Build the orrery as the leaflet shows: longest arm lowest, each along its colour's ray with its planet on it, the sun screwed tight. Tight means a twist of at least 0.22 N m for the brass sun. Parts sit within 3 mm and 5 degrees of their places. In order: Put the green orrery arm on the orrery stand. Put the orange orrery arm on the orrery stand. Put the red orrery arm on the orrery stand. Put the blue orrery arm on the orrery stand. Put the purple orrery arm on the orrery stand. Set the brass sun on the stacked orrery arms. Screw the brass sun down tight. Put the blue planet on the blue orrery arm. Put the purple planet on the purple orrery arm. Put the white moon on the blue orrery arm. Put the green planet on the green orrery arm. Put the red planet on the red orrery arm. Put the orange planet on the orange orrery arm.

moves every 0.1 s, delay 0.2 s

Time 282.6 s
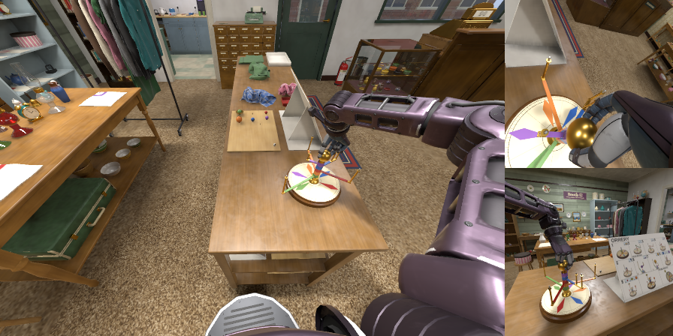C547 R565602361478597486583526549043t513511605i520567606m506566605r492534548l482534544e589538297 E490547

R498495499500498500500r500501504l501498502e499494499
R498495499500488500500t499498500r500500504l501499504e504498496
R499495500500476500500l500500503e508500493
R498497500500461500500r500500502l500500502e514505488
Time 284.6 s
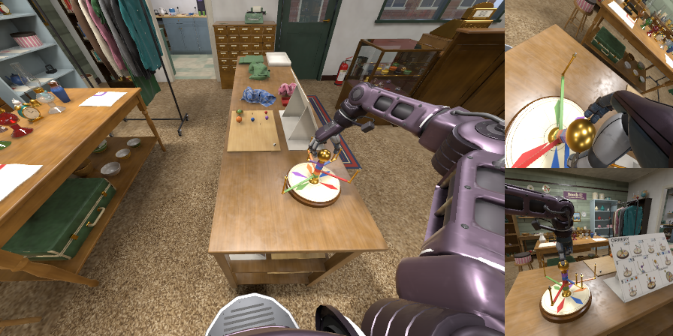C547 R564600361526596496404526512053t512506605i520573606m506572605r492534555l482532550e589545299 E490547

R500504500501500500500t500505500i499496500m500495500
R500505500
R499503499i500496500m500495500
R499501499t500504500i500496500m499500500
Rt500504500i500495500m500501500
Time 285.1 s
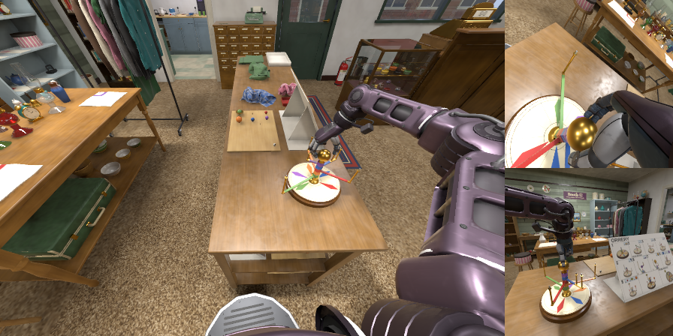C547 R564602361526597497404526512046t513510605i520569606m506568605r492534555l482532550e589546299 E490547

Rt500504500i500495500m500501500
Rt500504500i500500499
Rt500502500i500498500m500498500
R499500499500502500500t500507499i499495499m500496499r500500499l501501499
R499499499500512500500t501512498i499492499m500493499r500500497l501501498
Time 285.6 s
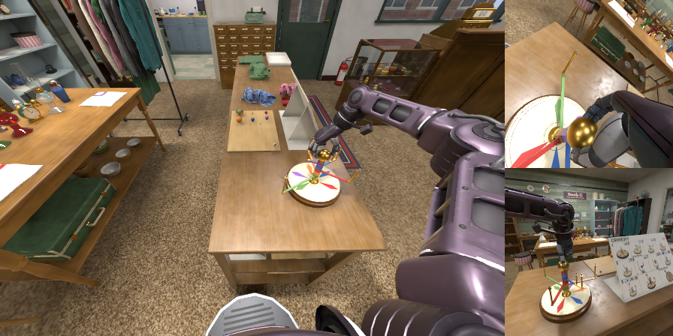C547 R564602361526597497404526512042t513514605i520567605m505569605r492534555l482532550e589546299 E490547

R500499500500524500500t501513498
R501499501500540499500t502514497i499492499m500493499l501500498e511492488
R501499501501552499500t502512498m500494499r500500498l500500498
R501499501501558500500t501510498i499493499m500495499r500500498
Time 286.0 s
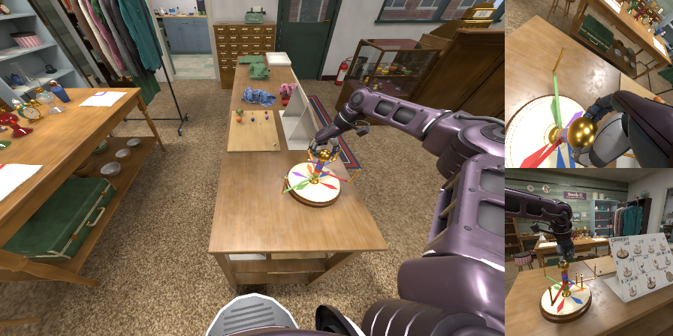C547 R564602361524596488413527542039t513515604i520566605m506567605r492534553l483533547e592545296 E490547

R501499500501559501500t501511498i499492499m500494499r500500498l500500498
R501499500501560500500t501513498i499491499r500500498
R502499500500560500500r500500498l500501498
R502499499500559500500r500500498
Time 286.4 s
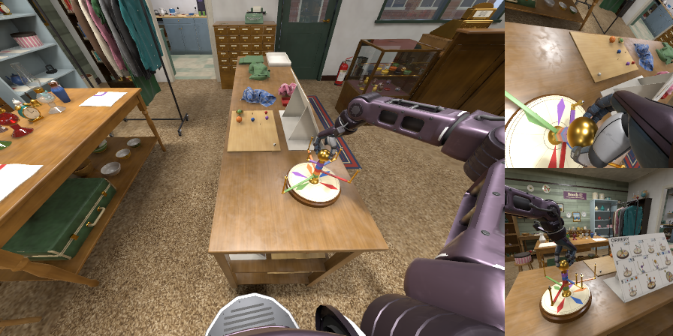C547 R565602361508596475473526593039t513515604i520566605m506567605r492534550l482533545e596542291 E490547

R502499499501559500500r500501498
R502499499501559500500
R501499498501558500500e483489514
R501499498500549500500i499493499r500501499l500501499
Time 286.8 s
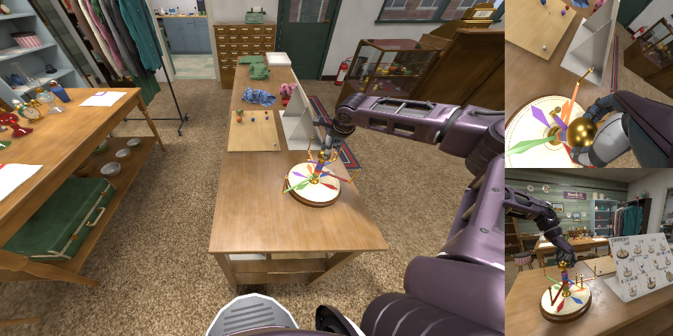C547 R565602361487597478551526582039t513514605i521565605m506566605r492535548l482534544e593539294 E490547

R501499498500535499500t500511498i499495499m500496499
R501499499500519500500t500504500i500498500m500499500l501500500
R500498499t500499500i500501500m500501500r500499501l500499501
Rt501497500i500504500m500504500
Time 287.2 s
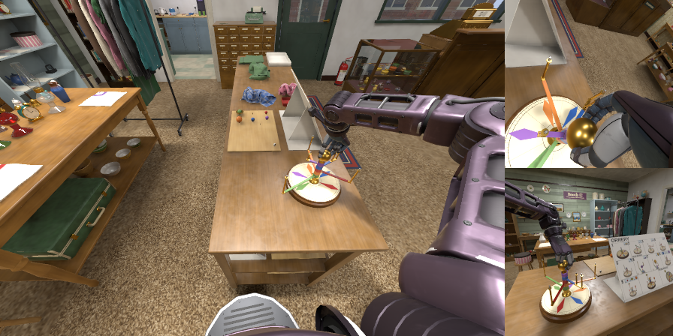C547 R565602361478597488586525545039t512513605i521565605m506565605r492536547l482535543e588537298 E490547

R499497499t501496500i500506500m500506500
R499496499t501494500i500506500r500500502l501499502
R498495499500498500500t500495500r500500503l501498502
R498495499500488500500t500498500i499502500r500499503l500499504
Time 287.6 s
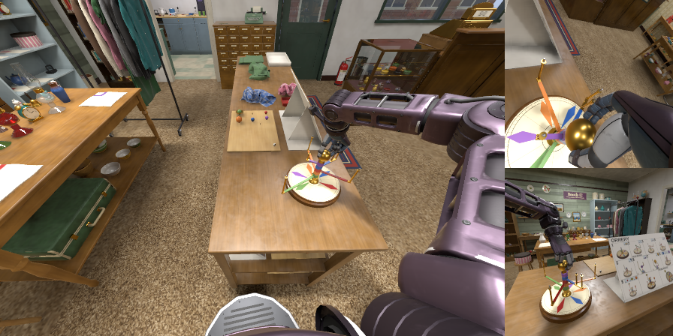C547 R565602361477597488586526544049t513508605i521570605m506571605r492535549l482534544e588537298 E490547

R498496500500476500500r500500502l500500503
R498497500500461500500r500500502l500500502e512503490
R498499500500450500500l500500501
R497499500500444500500r500500502l500500502
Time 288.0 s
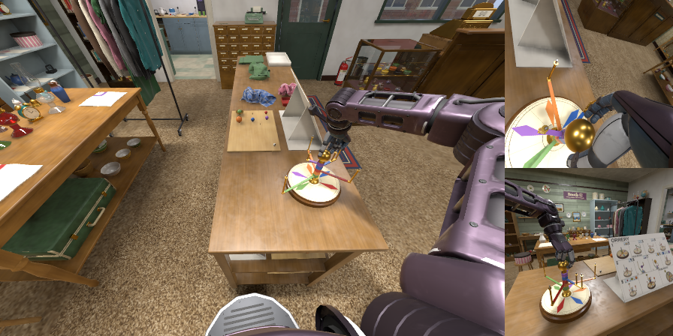C547 R565600362484597480561526575053t513506605i520572605m506572605r492534552l482533548e591537295 E490547

R497499499500443500500
R497499499500442500500r500500502
R497499499500442500500
R497500499500443500500
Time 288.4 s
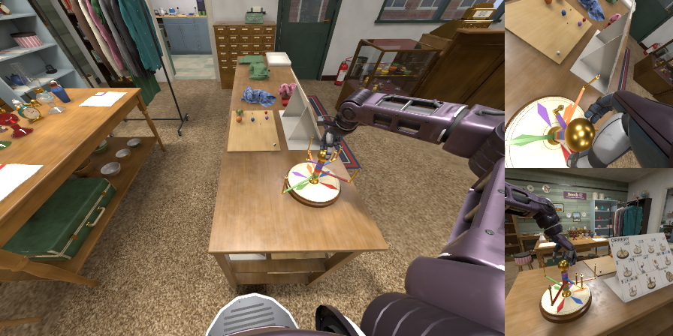C547 R565600361504596474487526596053t513506605i520572605m506572605r492534555l482533550e596541291 E490547

R497500498500443500500
R498500498500442500500e492506509
R498499498500444500500
R498499498500454500500
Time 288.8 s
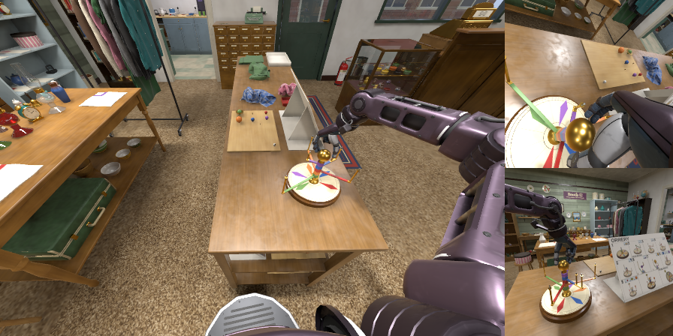C547 R564600361520596483428526564053t513506605i520572605m506572605r492534555l482533550e594545293 E490547

R498499497500466500500
R499499498500481500500
hold
hold
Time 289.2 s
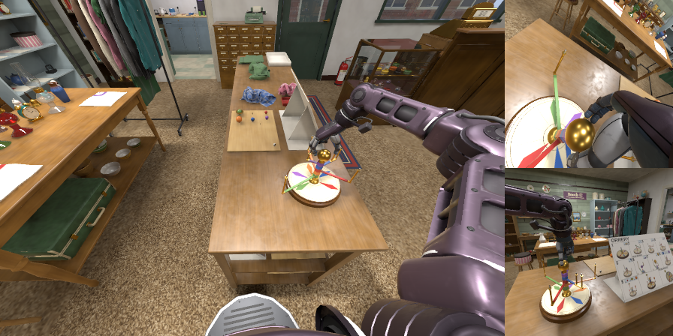C547 R564600361525597494406526520053t513506605i520572605m506572605r492534555l482533550e591546297 E490547

hold
R499503499
R499507499t500504500i500495500m500495500e500499499
R499507499
R499504499i500495500m500495500
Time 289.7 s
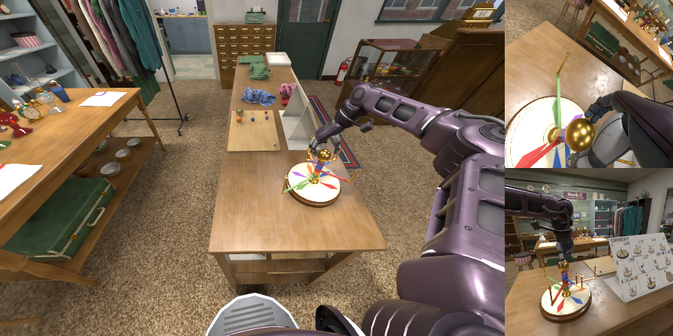C547 R564601361525597495405526520053t513506605i520572605m506571605r492534555l482533550e590546298 E490547

Rt500504500i500495500m500495500
Ri500495500m500495500
R500499498t500504500i501500500m499500500
Rt499500500i500499500m500499500
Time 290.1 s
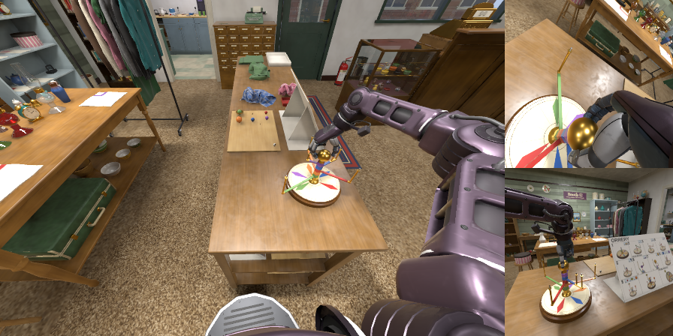C547 R564603361525597495405526520042t513511605i520566605m506565606r492534555l482533550e590547298 E490547

Rt500505499i500497499m500497499
R500499499500501499500t500510498i499494499m500493498r500500498l501500498
R500499499500510499500t501513498i499492499m500492498
R500499500500521500500m500492498r500500498
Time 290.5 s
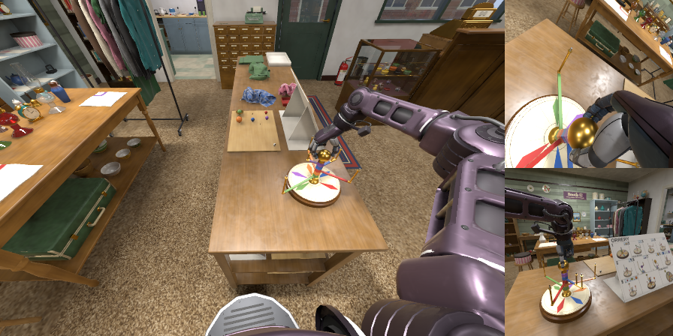C547 R564603361526597495406526520041t513513605i520566605m506566605r492534555l482533550e590547298 E490547

R500499500501535500500t501512498i499491499m500491498r499500498l501500498
R501499501501546500500i499492499r499500498
R501499500501551500500r500500498l500500498e511492487
R502499500501553500500r500500498l500500498
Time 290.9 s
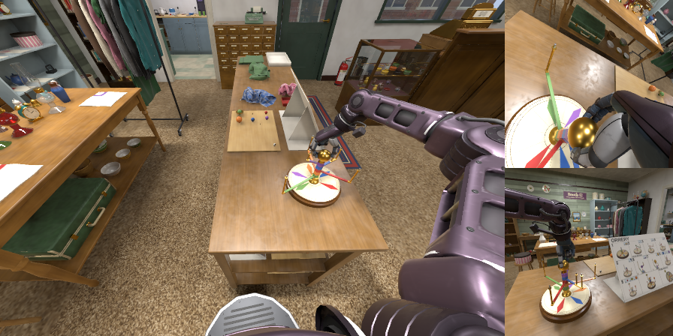C547 R564603361521596484424527559039t513514604i520565605m506565605r492534552l483533547e594546294 E490547

R502499500501553500500
R502499499501553500500r500500498l500500498
R502499499500552500500
R502499499500552500500
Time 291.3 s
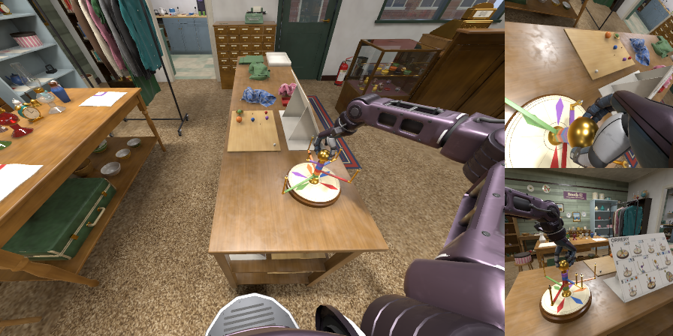C547 R565603362507596475476526594039t513514604i521565605m506565605r492534550l482533545e596543291 E490547

R502499498501552500500t499513498r500501498l500501499
R502499498501551500500e489493510
R501499498501543499500
R501499498500530499500t500510499i499495500m499495499
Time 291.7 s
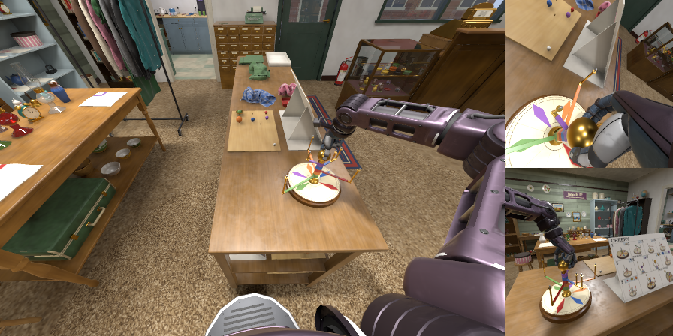C547 R565603361488597477546526585039t514513604i521565605m506564605r492535548l482533544e593540294 E490547

R501498498500516500500t500504500i500499500m500498500
R500498498500506500500t501499500i500502500m500501500r500500501
R500497498t500498500i500504500m500504500
Rt500496500i500505500m500506500
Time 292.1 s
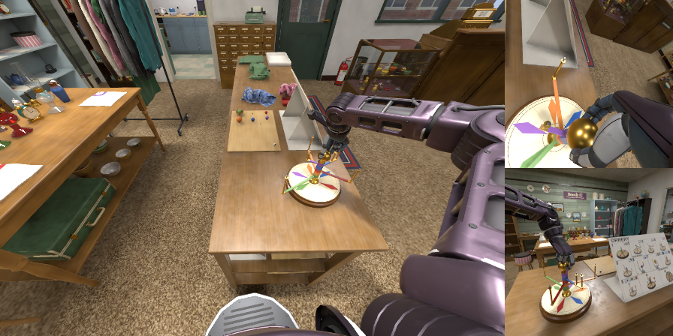C547 R565603361481597483574525562040t513512605i521565605m506564605r492535547l482534543e591539296 E490547

R499496499t499495500i500506500m500507500r500499503l500500502
R498495500500498500500i499504500r500499504l500499503
R498495500500489500500t499498500r500499503l500501504e503496496
R498496500500477500500l500499504
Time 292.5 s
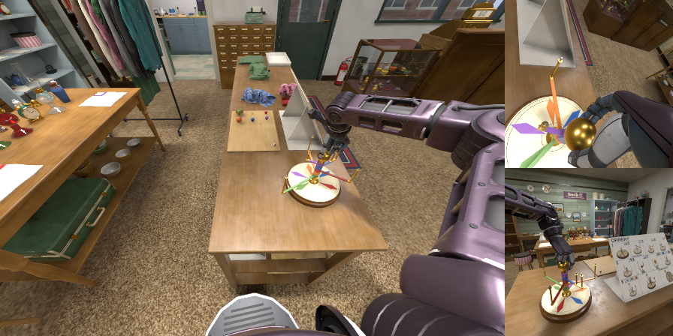C547 R565602361481597483574525562051t513507605i521571605m506571605r492534550l482534544e590539296 E490547

R498497499500461500500r500500502
R497499499500450500500l501499502
R497499499500444500500
R497499500499443500500r500500502e507506493
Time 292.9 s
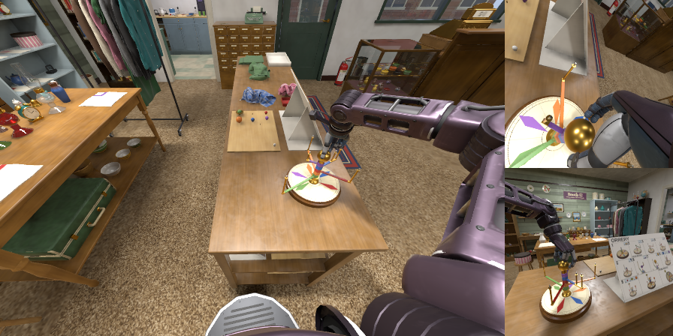C547 R565601361489597477543526586054t513506605i520572605m506572605r492534553l482532549e594540293 E490547

R497499499499444500500l500500501
R497499499500444500500
R497500498500443500500
R498500498500445500500
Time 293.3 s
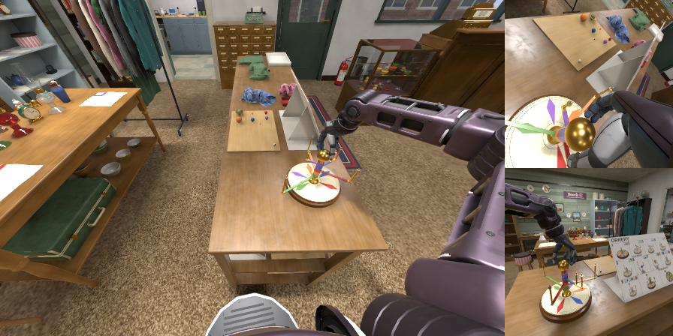C547 R565601361512596476458527587054t512506605i520572605m506572605r492534555l482532550e596543292 E490547

R498499498500454500500e491504510
R498499498500466500500
R498499498500481500500
R499500498500493500500
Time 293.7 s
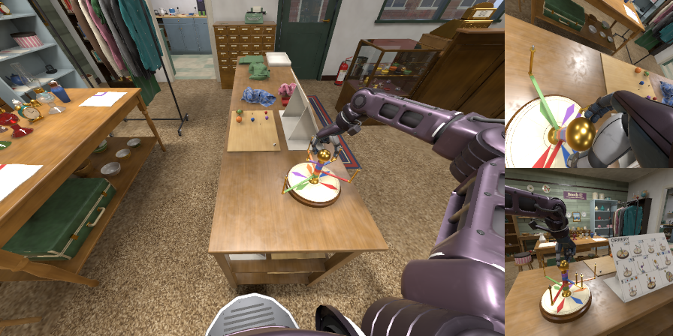C547 R564600361523596487416527548054t512506605i520572605m506572605r492534555l482532550e593545295 E490547

hold
hold
R499502499
R499504500t500504500i500496500m500495500
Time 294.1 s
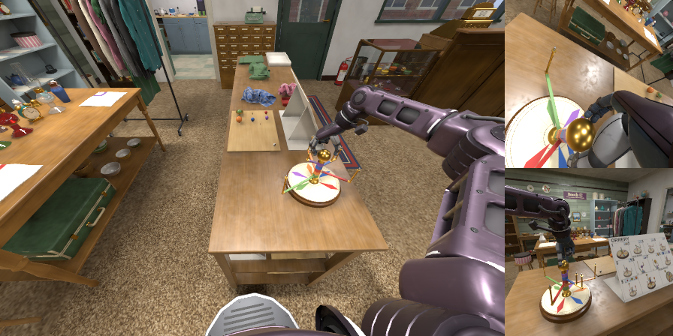C547 R564601361524596490411526538054t512506605i520572605m506572605r492534555l482532550e592546296 E490547

R499505500
R499504499t500504500i500496500m500495500
Rt500504500i500495500m500495500
Rt500504500i500495500m500495500
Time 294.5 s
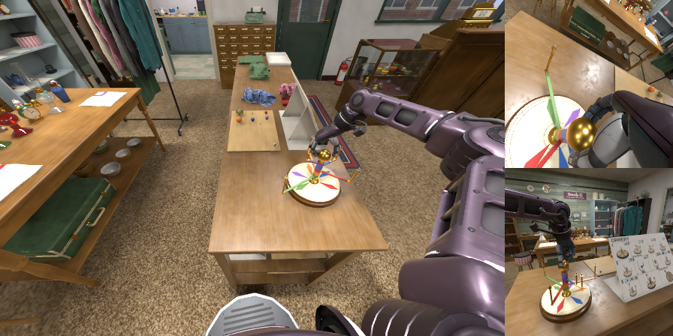C547 R564603361524596490411526538046t513510605i520568605m506568605r492534555l482532550e592547296 E490547

Rt500504500i500495500m499500500
Rt500504500i500501500
Rt500503499i500498499m500497499
R500499499500502500500t500508499i500495499m500494499r500500499l500501498
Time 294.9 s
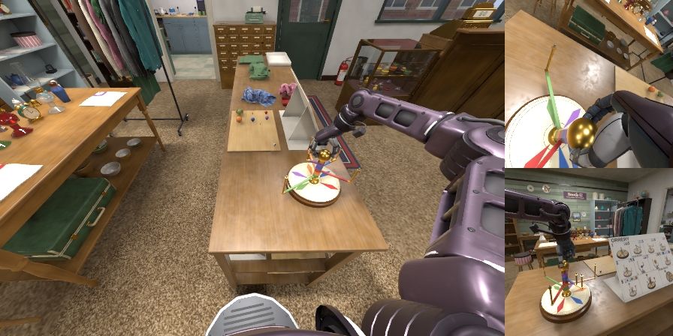C547 R564603361524596490411526538041t513513605i520566606m505567606r492534555l482532550e592547296 E490547

R500499499500511500500t501512498i499491499m500492498r500500497l501500498
R500499499500523500500t501512498m500492498l501500498
R501499500500537500500t502513498i499491499m500492498l501500498e508494491
R501499500501549500500r500500498l500500498
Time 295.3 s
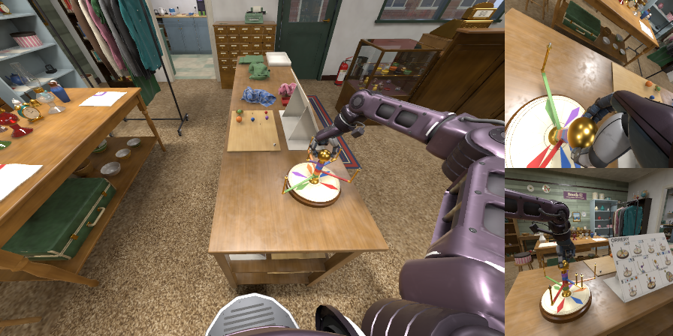C547 R564603361523596486418527551038t512514604i520565605m505565605r492534553l483533548e594546295 E490547

R501498500501554500500r500500498l500500498
R502499499501555500500r500500498l500500498e504491494
R502499499500556500500
R501499499500555500500r500500498l500500498
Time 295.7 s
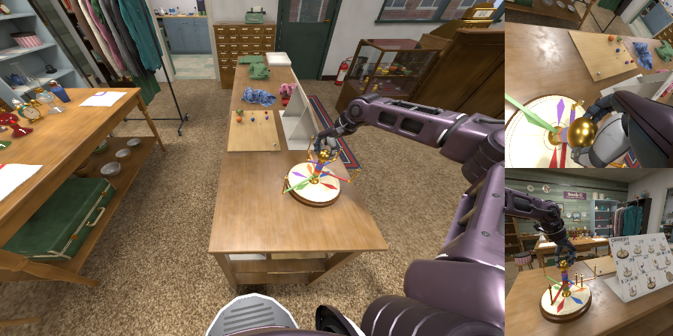C547 R565603361507596475474526593038t513514604i520565605m506565605r492533551l482533546e596543291 E490547

R501499498500555500500e492490506
R501498498501553500500
R501498498501545499500r499501499l500501499
R501498498500534499500t501510499i499494499m500495499
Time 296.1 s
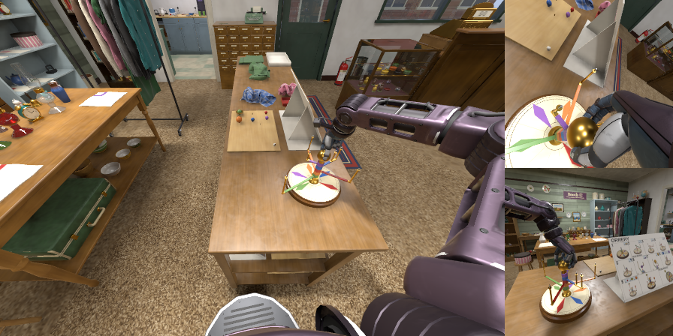C547 R565603361488596477546526585038t513514604i520565605m506565605r492533549l482533544e593539293 E490547

R500498499500518500500t500503500i500498500m500498500r500501500l501500500
Rt500499500i500501500m500502500r501499501l500499501
R500497499t500498500i500504500m500504500
R499497499t501496500i500506500m500506500
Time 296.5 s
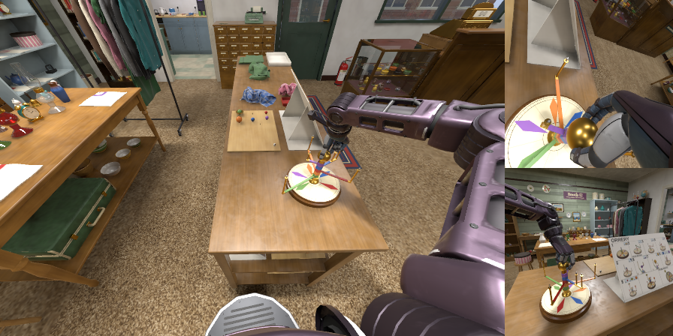C547 R565603361481597482570526567040t512512605i521565606m506565605r492534549l482533544e591539296 E490547

R499496499t500494500i500507500m500506500r499500503l500500502
R499495499500498500500i499504500l500500503
R499495499500489500500t500497500l501499502
R498496499500477500500r500500502l500500501
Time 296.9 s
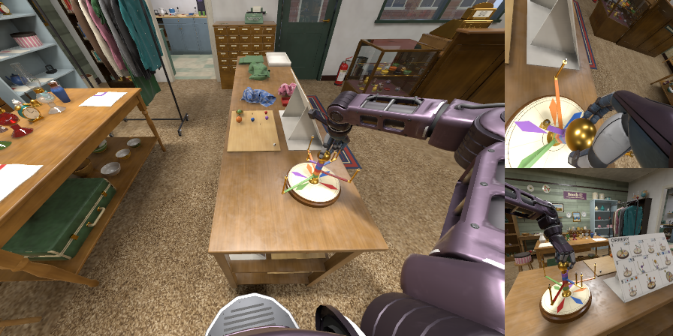C547 R565602361482597482569526567052t513507605i520572606m506572605r492533551l482533546e591538296 E490547

R497497500500462500500l500500501e509502491
R497499500500450500500r500500502l500500502
R497499499500444500500
R497499499500443500500
